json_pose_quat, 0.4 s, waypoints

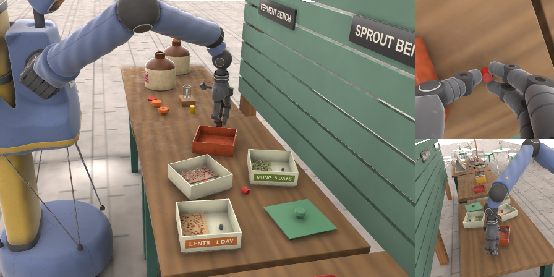R 742 -308 41, 4 7 -100, 57 82 8, 7, tips 0 -16 176, 15 14 178, -15 14 178. Base. Camera 291 -1808 706, 23 87 -43, 97 -24 4
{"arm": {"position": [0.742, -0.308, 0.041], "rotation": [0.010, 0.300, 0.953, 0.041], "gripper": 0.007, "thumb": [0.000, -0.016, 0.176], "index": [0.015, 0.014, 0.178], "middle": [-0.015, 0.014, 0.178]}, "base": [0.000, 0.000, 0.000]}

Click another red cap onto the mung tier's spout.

{"arm": {"position": [0.758, -0.390, 0.090], "rotation": [0.007, 0.261, 0.964, 0.039], "gripper": 0.000, "thumb": [0.000, -0.004, 0.172], "index": [0.015, 0.007, 0.175], "middle": [-0.015, 0.006, 0.175]}}
